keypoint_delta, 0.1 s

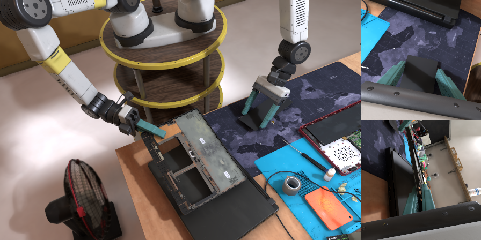R -116 678 509, 88 14 -45, 9 -99 -14, 8. L 207 747 620, -43 83 -34, -62 0 78, 75. Camera 781, -6 76 64, 100 8 0

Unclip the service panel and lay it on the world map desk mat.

R500500500501492499499507501 L499503500507499494495499508
